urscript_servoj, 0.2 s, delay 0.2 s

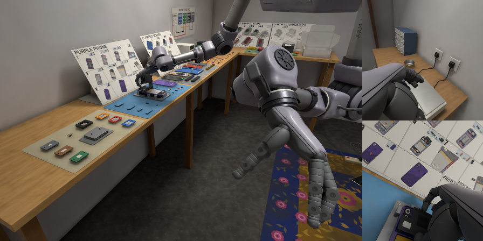R joints -2 31 78 0 -53 62, 437 -572 32, 5 3 -100, 59 -81 0, 25, tips 15 19 109, 23 75 110, 5 44 67, -12 41 59, -27 38 55. L joints -9 3 116 -46 -91 126, 386 430 206, 60 28 -75, 47 -88 5, 96, tips 15 12 123, 26 -105 124, 5 -106 125, -16 -106 122, -40 -102 103. Torso joints 781. Base. Camera 587 612 457, -26 -84 -48, -95 30 -1
servoj([-0.0295, 0.5372, 1.3548, 0.0049, -0.9293, 1.0872]) # right
rq_move(188) # right
set_thumb([0.015, 0.019, 0.109]) # right
set_index([0.023, 0.075, 0.110]) # right
set_middle([0.005, 0.044, 0.067]) # right
set_ring([-0.012, 0.041, 0.059]) # right
set_little([-0.027, 0.038, 0.055]) # right
servoj([-0.1530, 0.0588, 2.0319, -0.7974, -1.5920, 2.2059]) # left
rq_move(0) # left
set_thumb([0.015, 0.012, 0.123]) # left
set_index([0.026, -0.105, 0.124]) # left
set_middle([0.005, -0.106, 0.125]) # left
set_ring([-0.016, -0.106, 0.122]) # left
set_little([-0.040, -0.102, 0.103]) # left
set_torso([0.781])
set_base([0.000, 0.000, 0.0000])

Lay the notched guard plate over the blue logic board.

servoj([-0.0308, 0.5335, 1.3514, 0.0016, -0.9204, 1.0815]) # right
rq_move(227) # right
set_thumb([0.016, 0.023, 0.108]) # right
set_index([0.023, 0.071, 0.109]) # right
set_ring([-0.011, 0.041, 0.059]) # right
set_little([-0.027, 0.039, 0.055]) # right
